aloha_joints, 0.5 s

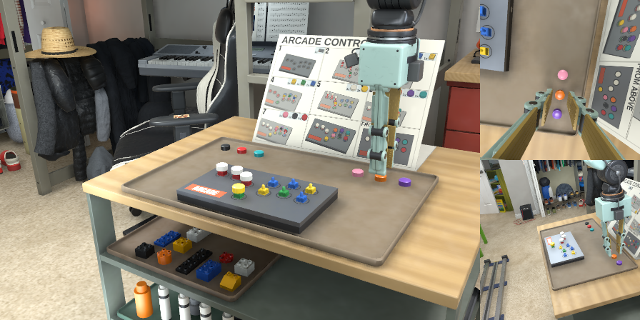R joints 1 60 79 0 41 -90, 956 -12 51, 0 0 -100, 100 -1 0, 35. Torso joints 150. Camera 35 -286 418, 77 53 -36, 55 -83 -4
[0.014, 1.046, 1.381, 0.002, 0.716, -1.577, 0.20, 0.150]

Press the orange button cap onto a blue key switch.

[0.014, 1.067, 1.380, 0.002, 0.695, -1.577, 0.20, 0.150]
